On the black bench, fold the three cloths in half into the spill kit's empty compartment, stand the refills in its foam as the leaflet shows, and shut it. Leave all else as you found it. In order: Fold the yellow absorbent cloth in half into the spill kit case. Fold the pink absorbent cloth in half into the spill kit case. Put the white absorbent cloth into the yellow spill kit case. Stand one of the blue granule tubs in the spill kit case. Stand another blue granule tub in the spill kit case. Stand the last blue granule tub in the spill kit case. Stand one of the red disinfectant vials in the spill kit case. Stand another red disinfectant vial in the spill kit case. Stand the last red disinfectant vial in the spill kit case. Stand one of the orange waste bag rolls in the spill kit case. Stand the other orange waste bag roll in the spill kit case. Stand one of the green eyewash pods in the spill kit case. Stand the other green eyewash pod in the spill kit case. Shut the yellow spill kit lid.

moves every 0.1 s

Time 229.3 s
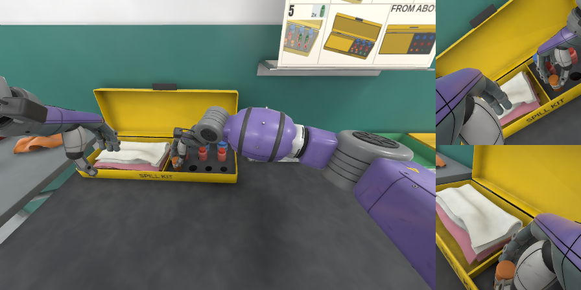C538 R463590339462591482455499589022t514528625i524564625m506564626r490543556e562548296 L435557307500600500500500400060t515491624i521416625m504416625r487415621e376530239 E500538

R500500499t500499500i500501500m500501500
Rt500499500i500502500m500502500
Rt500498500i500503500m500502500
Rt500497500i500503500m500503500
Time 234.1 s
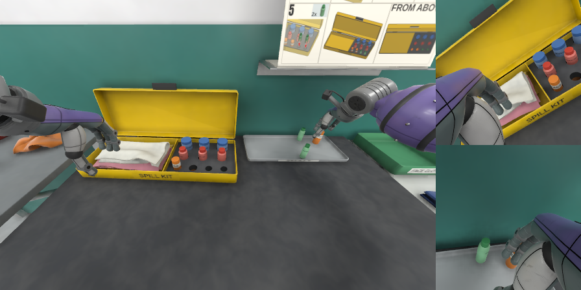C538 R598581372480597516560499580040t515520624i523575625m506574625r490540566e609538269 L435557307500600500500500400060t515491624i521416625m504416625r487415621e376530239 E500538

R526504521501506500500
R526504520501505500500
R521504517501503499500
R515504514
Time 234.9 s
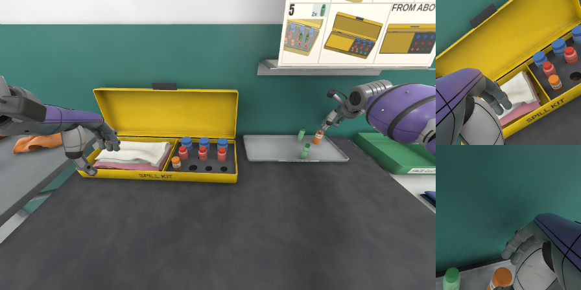C538 R611584383482597518565498576040t515520624i523575625m506574625r490540566e597539281 L435557307500600500500500400060t515491624i521416625m504416625r487415621e376530239 E500538

hold
R499499500500500500500
hold
R500500500
R500503501
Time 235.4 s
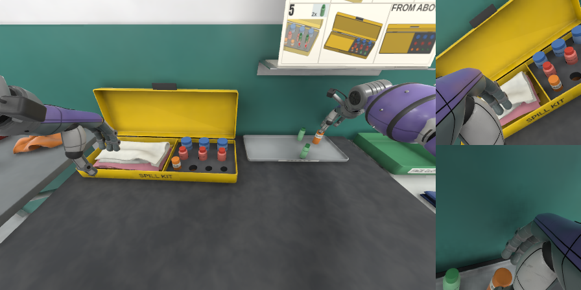C538 R611583383482597518565499576040t515520624i523575625m506574625r490540566e597539281 L435557307500600500500500400060t515491624i521416625m504416625r487415621e376530239 E500538

R500507501
R500508501
R501508500
R501508500
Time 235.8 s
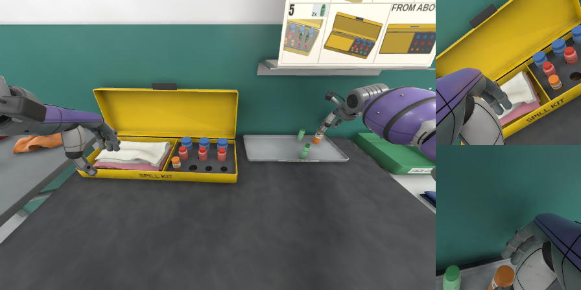C538 R611587384481597518565499576040t515520624i523575625m506574625r490540566e596540281 L435557307500600500500500400060t515491624i521416625m504416625r487415621e376530239 E500538

R501507500
R500504500
hold
hold
Rt500502500i500497500m500497500
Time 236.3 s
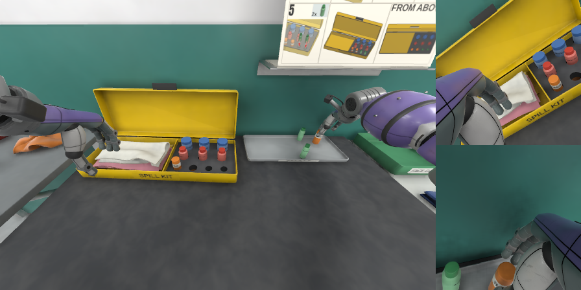C538 R611588384482597518565499576040t515520624i523575625m506574625r490540566e596541281 L435557307500600500500500400060t515491624i521416625m504416625r487415621e376530239 E500538

Rt500505500i500495500m500495500
Ri500495500
Ri500495500m500495500
Rt500503500i500495500m500495500
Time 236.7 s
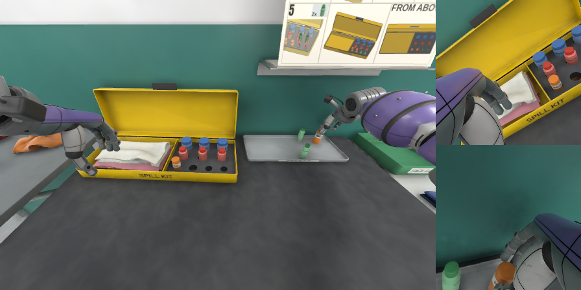C538 R611588384482597518565499576030t515524624i523569625m506568625r490540566e596541281 L435557307500600500500500400060t515491624i521416625m504416625r487415621e376530239 E500538

Ri500495500m500495500
Rt500503500i500495500m501495500
Rt500503500i500495500m501495500
Rt500499500i500494500m500500499
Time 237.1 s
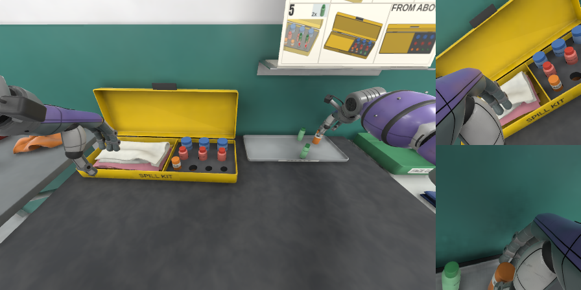C538 R611588384482597518565499576023t515526624i524563626m507563626r490540566e596541281 L435557307500600500500500400060t515491624i521416625m504416625r487415621e376530239 E500538

Rt500503499i500499499m500499499
Rt501508499i500498499m499497499r500501498
Rt501509498r500500497
Ri499497499m500496499r500500497
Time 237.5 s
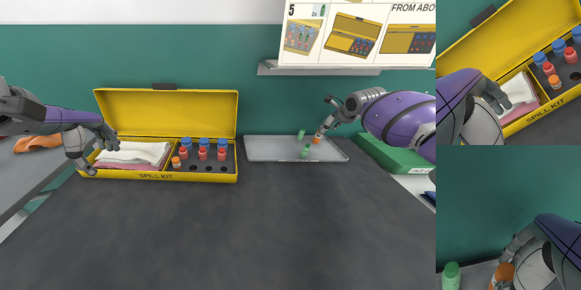C538 R611588384482597518565499576021t515526624i524562626m506563625r490541564e596541281 L435557307500600500500500400060t515491624i521416625m504416625r487415621e376530239 E500538

Rt500507499i499496499r500500497
Rm500495498r500500497
Rr500500497
hold
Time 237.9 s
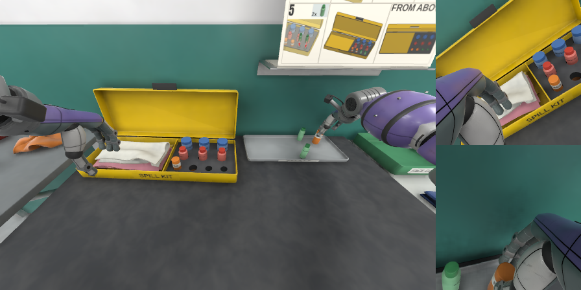C538 R611588384482597518565499576021t515526624i524562626m506562625r490540560e596541281 L435557307500600500500500400060t515491624i521416625m504416625r487415621e376530239 E500538

Rt500508498r500501498
Rr500501498
hold
R500496500t500509498i499496499r500501498
R500492499
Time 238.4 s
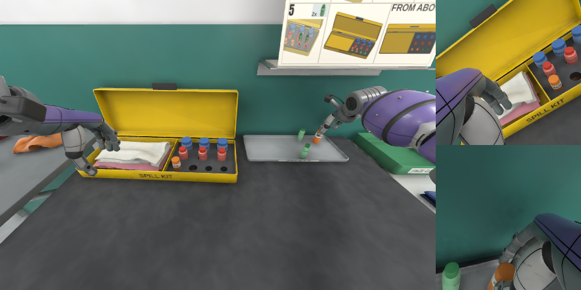C538 R611587384482597518565499576021t515527624i523562626m506562625r490542557e596541281 L435557307500600500500500400060t515491624i521416625m504416625r487415621e376530239 E500538

R500489498t501509498r500501499
R499489497
R497491489500498500500
R496494479500496500500r500501500
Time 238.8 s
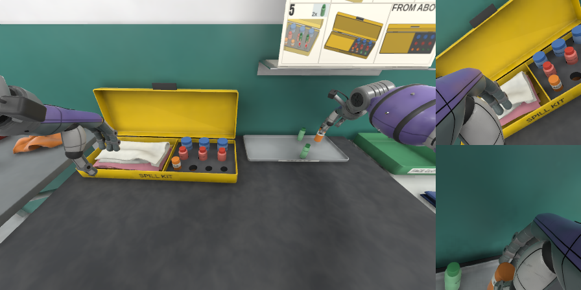C538 R610583380481597518564498577021t515527624i523562626m506562625r490543556e600539278 L435557307500600500500500400060t515491624i521416625m504416625r487415621e376530239 E500538

R496495474500495500500t500510497i500495498m500495498
R495495474500495500500
R494495474500495501500t500510498
R494495473499495501500
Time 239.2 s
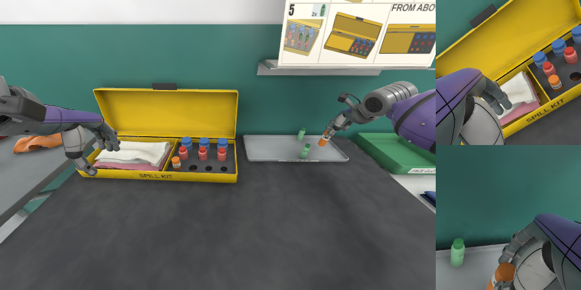C538 R608581369480597517558498581020t515527624i524562625m506562625r490543556e610539267 L435557307500600500500500400060t515491624i521416625m504416625r487415621e376530239 E500538

R495495473499495501500
R494495474500495500500
R485494475500494500500
R475494474499493500500e510495481
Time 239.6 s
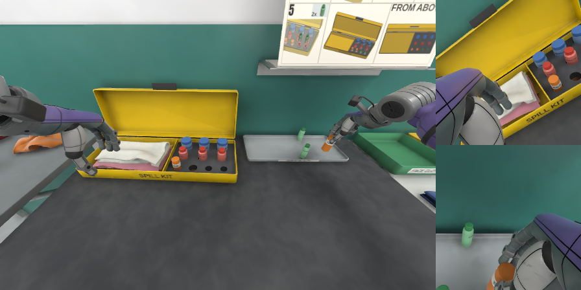C538 R603579358479597515552498586020t515527624i524562625m506562625r490543556e617538257 L435557307500600500500500400060t515491624i521416625m504416625r487415621e376530239 E500538

R470493475499492501500e509494481
R470493475499492501500e507494485
R470493475499492501500
R472493477500492500500
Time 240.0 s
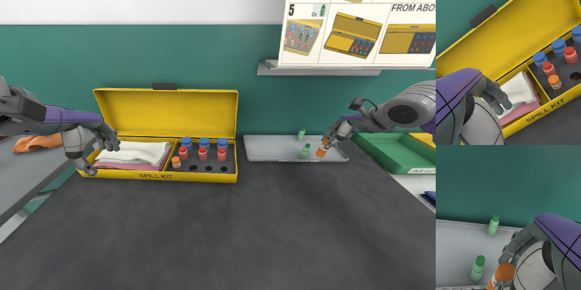C538 R590576347477597512542498591020t515527624i524562625m506562625r490543556e620536250 L435557307500600500500500400060t515491624i521416625m504416625r487415621e376530239 E500538

R482496485
hold
R499500500499499501500
hold
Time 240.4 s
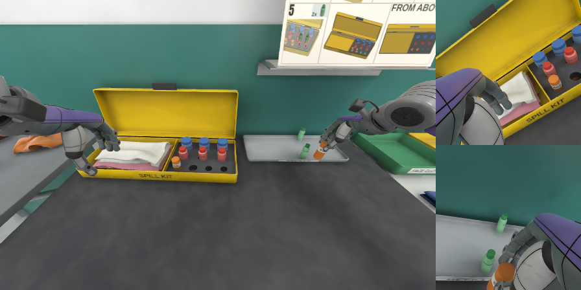C538 R587575344477597511539499592020t515527624i524562625m506562625r490543556e621535247 L435557307500600500500500400060t515491624i521416625m504416625r487415621e376530239 E500538

Rt502510497i499496499
R496500500
R478500499500496500500
R459500497499493499500
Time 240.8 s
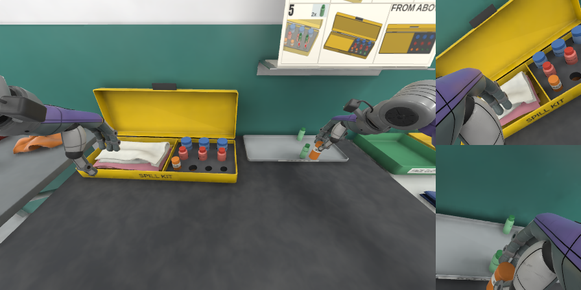C538 R583575344476597511536499593020t516527624i524562625m506562625r490543556e621536249 L435557307500600500500500400060t515491624i521416625m504416625r487415621e376530239 E500538

R450499496499492499500
R448499497499492499500
R448499497499492499500
R447499496499491500500
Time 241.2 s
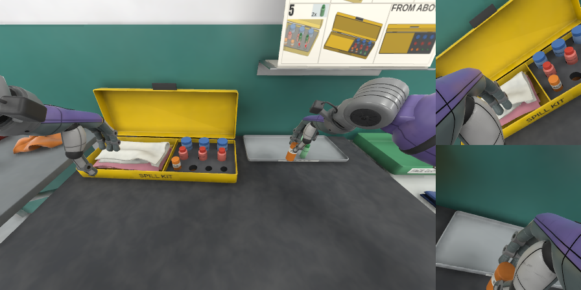C538 R559575342477597506524500597020t516527624i524562625m506562625r490543556e616536258 L435557307500600500500500400060t515491624i521416625m504416625r487415621e376530239 E500538

R447500496500491500500e484498526
R447500496500491499500
R447499496499491499500
R449500496499492500500t500510498m500494498
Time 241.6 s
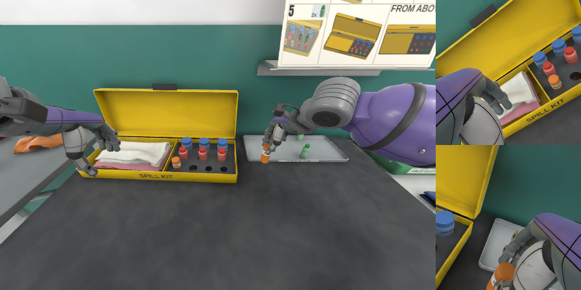C538 R536575340478597502511501599020t516527624i524562625m506562625r490543556e608536270 L435557307500600500500500400060t515491624i521416625m504416625r487415621e376530239 E500538

R448499496499492500500
R447499496499491500500
R447499497500491499500e468496528
R448499497500492499500
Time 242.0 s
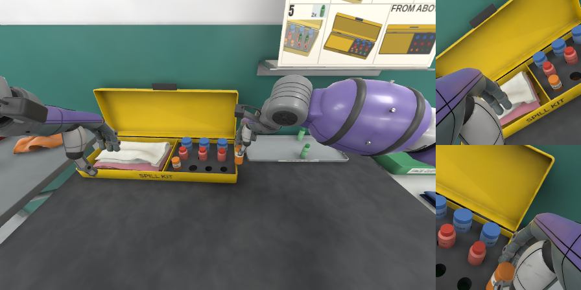C538 R514575338479598498498501600020t516527624i524562625m507562625r490543556e596536282 L435557307500600500500500400060t515491624i521416625m504416625r487415621e376530239 E500538

R448499496499492500500
R450500496499492500500
R458501499500493500500
R465503501500495500500
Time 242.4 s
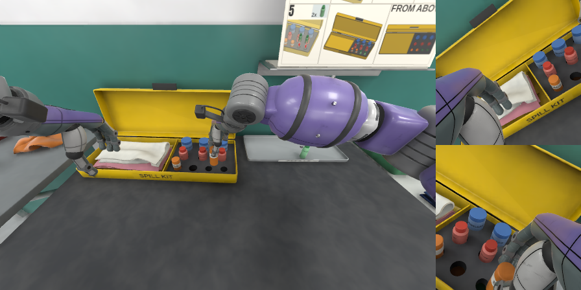C538 R494575336480598495487502599020t516527624i524562625m507562625r490543556e581535291 L435557307500600500500500400060t515491624i521416625m504416625r487415621e376530239 E500538

R471504502500496500500
R471504502501496500500
R471503503501496501500
R473503502500497501500
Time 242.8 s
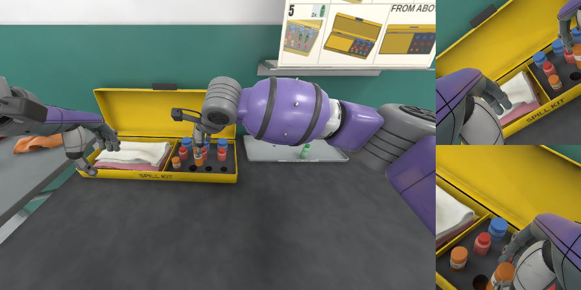C538 R481576337480598494482502598020t516527624i524562625m507562625r490543556e570536295 L435557307500600500500500400060t515491624i521416625m504416625r487415621e376530239 E500538

R482505502500498500500
R492507501
R497508501
R498508501
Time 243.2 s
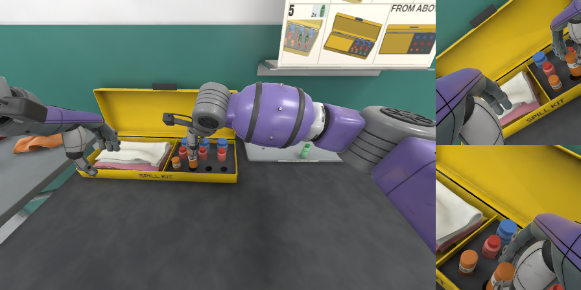C538 R477580338480598494480502598020t516527624i524562625m507562625r490543556e565538296 L435557307500600500500500400060t515491624i521416625m504416625r487415621e376530239 E500538

R497508501
R497507500
R498505500
hold
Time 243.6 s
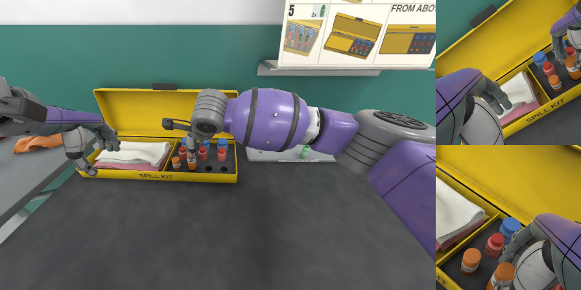C538 R477582338480598494480502598020t516527624i524562625m507562625r490543556e564539296 L435557307500600500500500400060t515491624i521416625m504416625r487415621e376530239 E500538

hold
hold
R500500500502500500500t499510498
R501501500503500501500
hold
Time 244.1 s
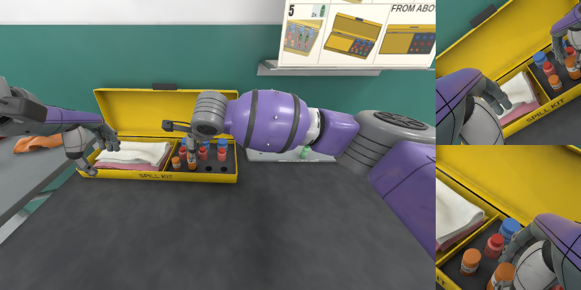C538 R477582338480598496480500598021t515527624i524562625m507562625r490543556e565539296 L435557307500600500500500400060t515491624i521416625m504416625r487415621e376530239 E500538

hold
hold
R500501500
hold
R500502500
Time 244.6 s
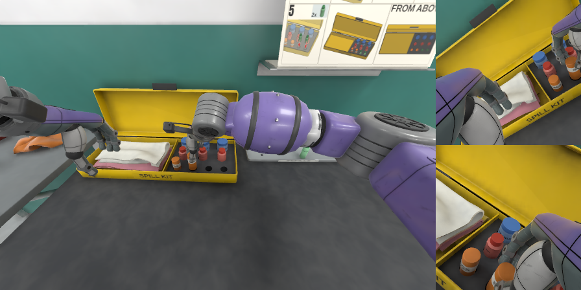C538 R477583338479598496480499598021t515527624i524562625m507562625r490543556e565540296 L435557307500600500500500400060t515491624i521416625m504416625r487415621e376530239 E500538

R499503500
R499504500
R500504500
R500505500
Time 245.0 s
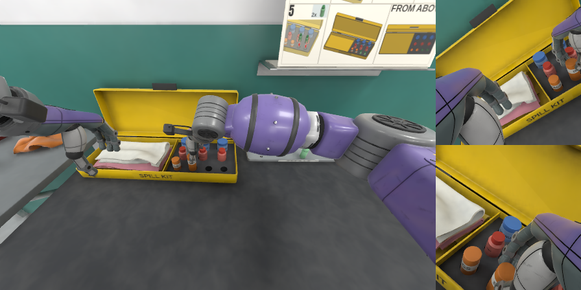C538 R477584338479598496480499598021t515527624i524562625m507562625r490543556e565541296 L435557307500600500500500400060t515491624i521416625m504416625r487415621e376530239 E500538

R500506500
R500507500
R500507500
R500507500
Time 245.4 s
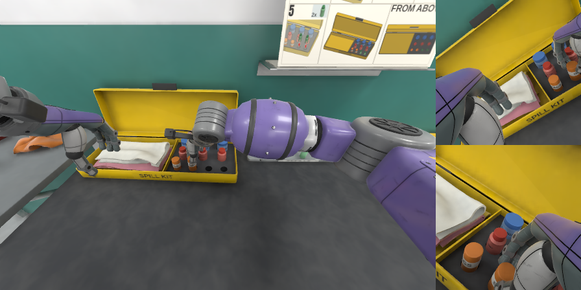C538 R476587338479598497480499598021t515527624i524562625m507562625r490543556e565542296 L435557307500600500500500400060t515491624i521416625m504416625r487415621e376530239 E500538

R500507500
hold
Rt501510497i499496499m499493497
hold
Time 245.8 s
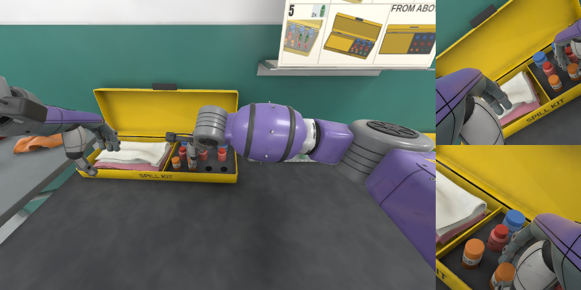C538 R476589338479598496480499598020t515527624i524562625m506562625r490543556e565543296 L435557307500600500500500400060t515491624i521416625m504416625r487415621e376530239 E500538

hold
Rt500505499i500498500m500497499
R501500499t499500500i501500500m501500500
Rt500499500i500501500m500501500
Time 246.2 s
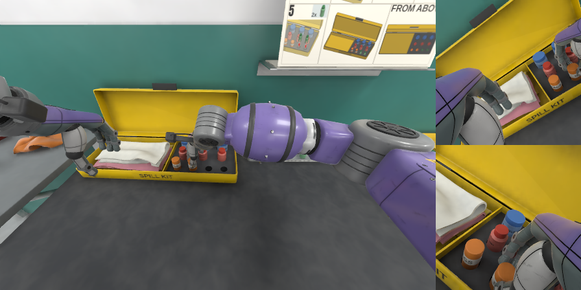C538 R477589338479598497480499598022t515526624i524562626m506563625r490543556e565543296 L435557307500600500500500400060t515491624i521416625m504416625r487415621e376530239 E500538

R500499499t500499500i500502500m500502500
R500495499t500498500i500503500m500502500
R500490499t500497500i500503500m500503500
R500488500i500504500m500504500r500499501
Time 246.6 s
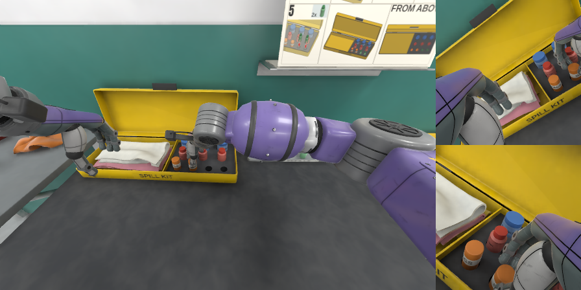C538 R477587337479598497480499598027t515524624i524565626m506565625r490543556e565542296 L435557307500600500500500400060t515491624i521416625m504416625r487415621e376530239 E500538

R500488500t500500501i500504500m500504500r500498505
R500488500t500501500m500503500r500499505
R500488500r500499505
R500492500r500499505
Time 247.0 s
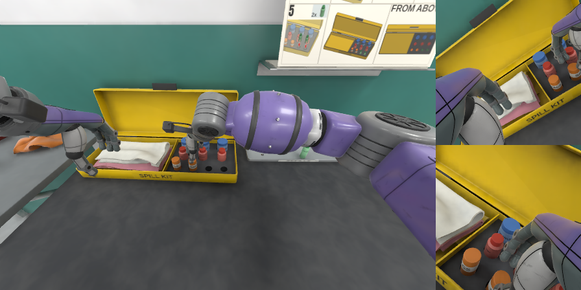C538 R477581338479598497480499598031t515524624i524569626m506570625r490542561e565539296 L435557307500600500500500400060t515491624i521416625m504416625r487415621e376530239 E500538

hold
Rr500499503
hold
R503500501t500501500
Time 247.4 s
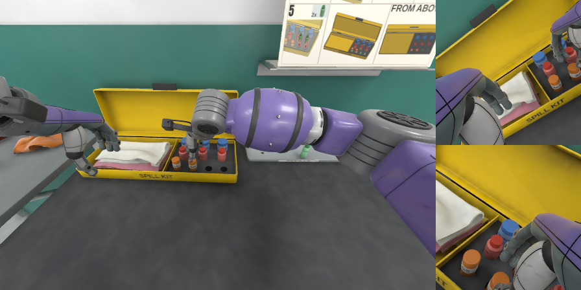C538 R477581338479598497480499598031t515524624i524569626m506570625r490540566e565539296 L435557307500600500500500400060t515491624i521416625m504416625r487415621e376530239 E500538

R515499503500502498500
R528497505501504497500
R535496505501505497500
R537496505501505497500
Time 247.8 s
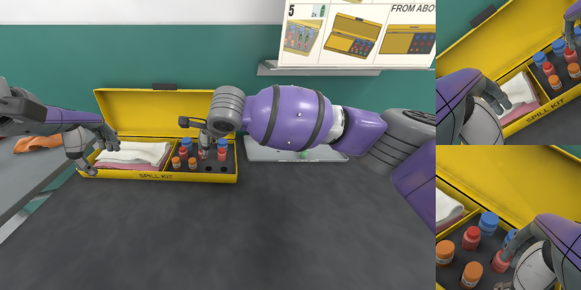C538 R487580339482598499485499599030t515525624i524569626m506570625r490540566e572538294 L435557307500600500500500400060t515491624i521416625m504416625r487415621e376530239 E500538

R535496506500504497500
R535496507500504497500
R539498507500505497500
R545500507500506497500
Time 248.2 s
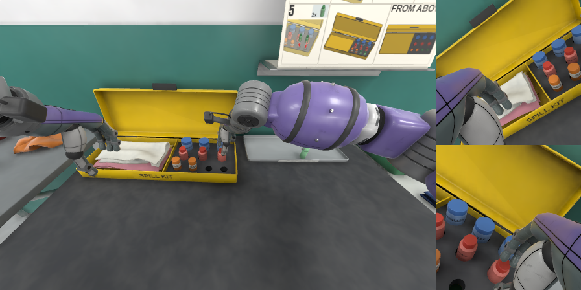C538 R506578343487599500493499600030t515525624i524569626m506570625r490540566e582536290 L435557307500600500500500400060t515491624i521416625m504416625r487415621e376530239 E500538

R548501508500506497500e526495485
R546501508499506497500
R547501509499506497500
R546501509500506497500
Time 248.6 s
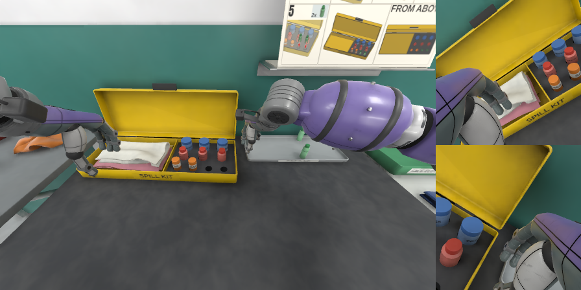C538 R526579347491600501502499600030t515525624i524569626m506570625r490540566e594535283 L435557307500600500500500400060t515491624i521416625m504416625r487415621e376530239 E500538

R546500509500506497500
R546500508500506497500
R546501508500506497500
R547501508500506497500
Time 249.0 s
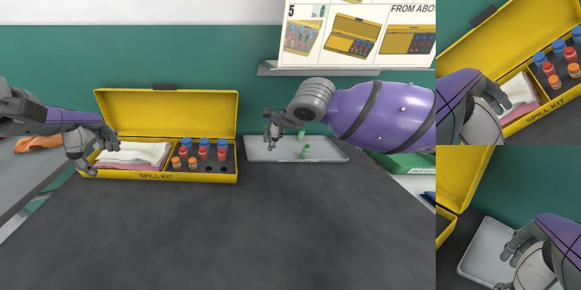C538 R546579350495600501511499599030t515525624i524569626m506570625r490540566e602535276 L435557307500600500500500400060t515491624i521416625m504416625r487415621e376530239 E500538

R547501509500506497500
R546501509500506497500
R546501508500507497500
R545501508500506497500e509496489
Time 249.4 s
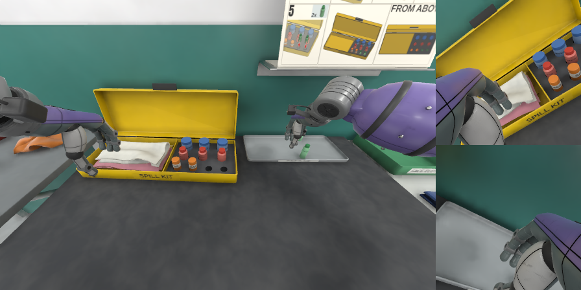C538 R566580354499600502520499598030t515525624i524569626m506570625r490540566e608535270 L435557307500600500500500400060t515491624i521416625m504416625r487415621e376530239 E500538

R540504509
R534507510500501499500
R532510510
R529509510
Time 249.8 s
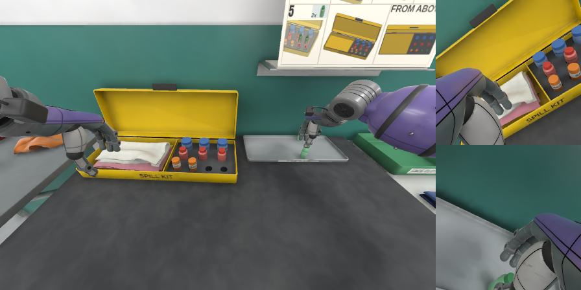C538 R580582358501600501522499598030t515525624i524569626m506570625r490540566e610536267 L435557307500600500500500400060t515491624i521416625m504416625r487415621e376530239 E500538

R519510506
R507510502
R501510501
R501509501
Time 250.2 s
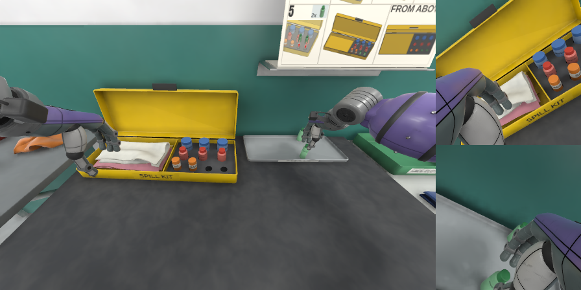C538 R585586360501600501522499598030t515525624i524569626m506570625r490540566e611537267 L435557307500600500500500400060t515491624i521416625m504416625r487415621e376530239 E500538

R501506500
hold
R500500500
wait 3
R500501500t500502500i499496500m500497500
Rt500504500i499494500m500495500
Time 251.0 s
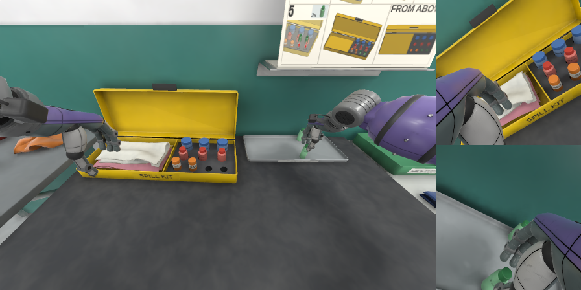C538 R585588360501600501522498598030t515525624i524569626m506570625r490540566e611538267 L435557307500600500500500400060t515491624i521416625m504416625r487415621e376530239 E500538

Ri500494500m500495500
Rt500504500i500494500m500495500
Rt500503500i500494500m500495500
Rt500503500i500494500m500495500
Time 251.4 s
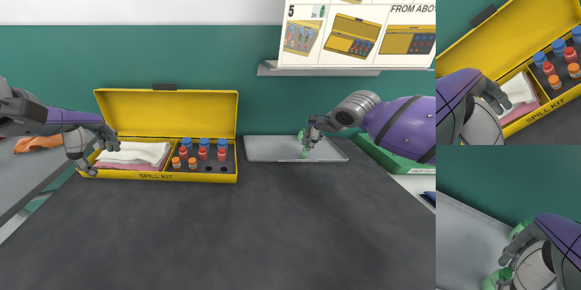C538 R585588360501600501522498598017t515530624i524560626m506562625r490540566e611538267 L435557307500600500500500400060t515491624i521416625m504416625r487415621e376530239 E500538

Rt500503500i500494500m500495500
Rt500504500i500494500m500495500
Rt500499500m500495500
Rt500501500m500499500
